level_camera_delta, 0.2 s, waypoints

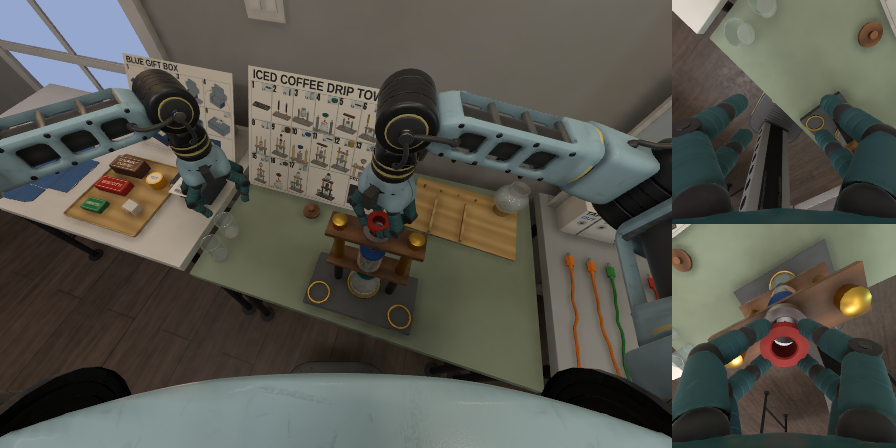R 79 403 259, 0 100 0, 72 0 -69, 21, tips 19 -18 130, 19 19 130, -19 19 130, -19 -19 130. L -238 445 341, 0 100 0, 87 0 50, 62, tips 19 39 131, 19 -39 131, -19 -39 131, -19 39 131. Base. Head 0 58. Camera 1497, 0 85 53, 100 0 0

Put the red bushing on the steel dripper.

R501505499500500500485t500510497i501483493m501483493r501516494 L500500500500500500501t500500500i500500500m500500500r500500500 B500500500 E499499
